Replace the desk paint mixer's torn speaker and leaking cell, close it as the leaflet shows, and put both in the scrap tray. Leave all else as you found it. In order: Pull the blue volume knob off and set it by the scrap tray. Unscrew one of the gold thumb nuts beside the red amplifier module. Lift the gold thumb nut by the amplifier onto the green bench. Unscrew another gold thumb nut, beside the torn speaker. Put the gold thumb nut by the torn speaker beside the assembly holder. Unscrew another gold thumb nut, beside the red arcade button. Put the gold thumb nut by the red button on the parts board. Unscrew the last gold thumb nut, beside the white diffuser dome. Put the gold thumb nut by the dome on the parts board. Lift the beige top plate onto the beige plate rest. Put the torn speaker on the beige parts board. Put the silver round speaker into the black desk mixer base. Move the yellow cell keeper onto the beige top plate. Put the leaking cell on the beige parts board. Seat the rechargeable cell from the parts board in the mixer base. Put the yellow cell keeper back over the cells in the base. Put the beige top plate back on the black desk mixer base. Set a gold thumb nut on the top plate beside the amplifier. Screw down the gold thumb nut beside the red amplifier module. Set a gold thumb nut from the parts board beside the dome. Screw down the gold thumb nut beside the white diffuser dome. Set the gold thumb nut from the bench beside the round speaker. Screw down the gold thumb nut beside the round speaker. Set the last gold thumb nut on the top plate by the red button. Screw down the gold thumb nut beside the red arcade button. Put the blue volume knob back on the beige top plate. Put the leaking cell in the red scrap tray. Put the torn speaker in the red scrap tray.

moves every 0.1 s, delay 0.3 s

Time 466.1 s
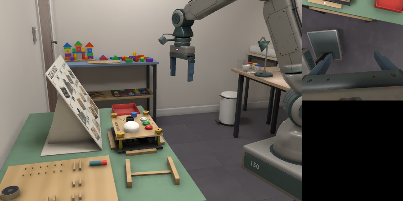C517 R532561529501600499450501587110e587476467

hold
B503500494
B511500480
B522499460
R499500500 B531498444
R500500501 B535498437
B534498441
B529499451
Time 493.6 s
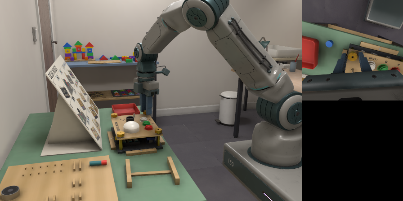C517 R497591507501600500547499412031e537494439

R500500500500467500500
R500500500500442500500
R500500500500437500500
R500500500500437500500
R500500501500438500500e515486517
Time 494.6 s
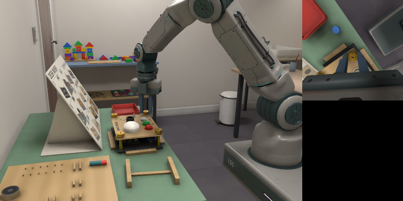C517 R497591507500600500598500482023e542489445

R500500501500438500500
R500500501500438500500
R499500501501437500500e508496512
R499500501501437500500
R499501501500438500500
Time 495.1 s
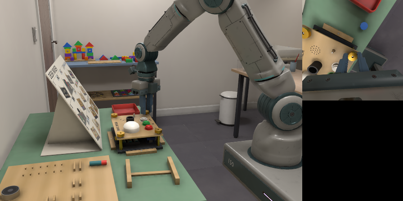C517 R497591507500600499559500581023e549484455

R499500501500438500500
R499500501501437500500
R499501501501437500500
R500501500500438500500
R500501500500438500500
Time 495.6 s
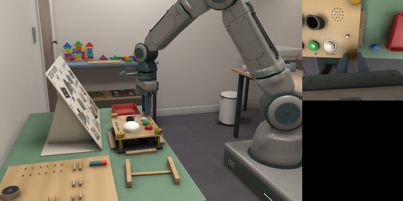C517 R497591507500600499453501588023e553482462

R500501500500438500500
R500501500500437500500
R500501500500441500500
R500501500500463500500
R500501500500486500500
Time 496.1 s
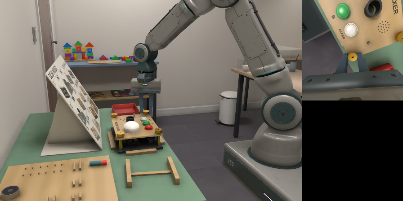C517 R497591507501600500400501496023e557481468

hold
R500501500500500500500
R500501500500504500510
R500501500500524500508e495500492
R500500500500547500500
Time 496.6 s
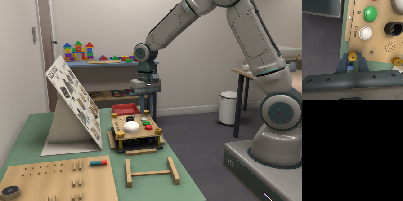C517 R497591507500600499412500453023e559481471

R500499499500559500500
R500500500500561500500
R500500500500561500500
R500500500500561500500
R500500500500561500500
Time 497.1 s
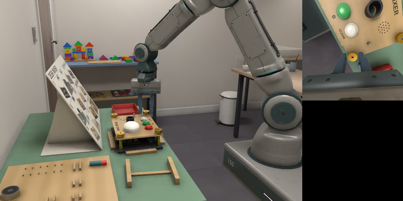C517 R497591507500600499401500517031e557481468

R500500500500561500500
R500500500500561500500
R500500500500561500500e491504485
R500500500500561500500
R500500500500561501500
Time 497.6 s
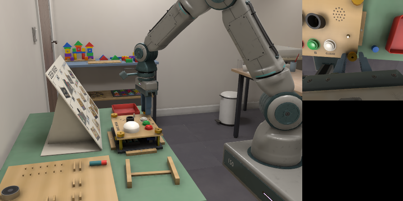C517 R497591507500600500470500595031e553482462

R500500500500561501500
R500500500499561500500
R500500500499561500500e486508483
R500500500500561500500
R500500499500561500500
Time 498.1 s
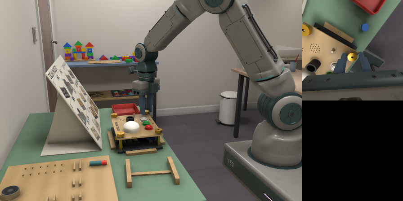C517 R497591507500600500571500570031e549484455

R500500499500561500500
R500500500500561500500
R500500500500561500500
R500500500500561500500e483516481
R500500500500553500469
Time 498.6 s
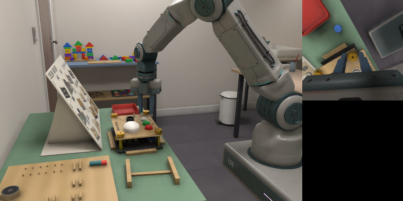C517 R497591507501600500595499469031e542489446

R500500500500512500500
R500500501500468501500
R501500501500444500500
R501500501501439500500
R500500501500438500500e514488517
